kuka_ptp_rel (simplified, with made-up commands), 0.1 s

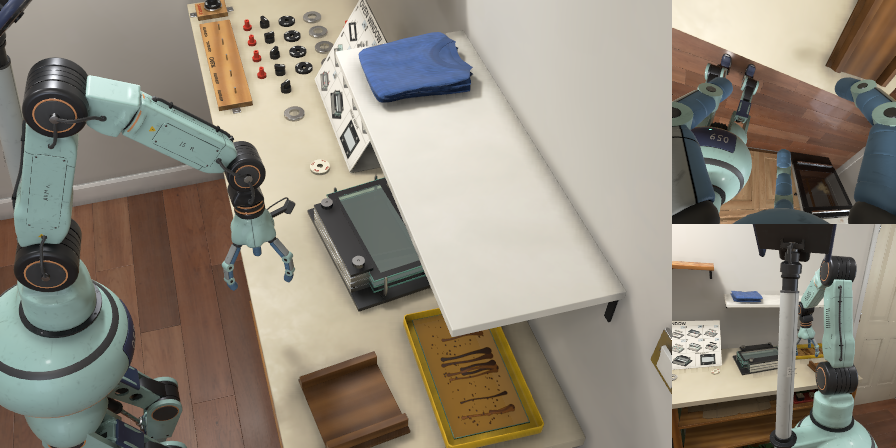R joints 4 5 120 -13 49 98, 373 -73 219, -1 -18 -98, -7 -98 18, 110, tips 0 -63 147, 54 31 146, -55 31 147. Torso joints 284. Base. Camera 318 -1151 1491, 14 67 -73, 97 -23 -3

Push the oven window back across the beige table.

END
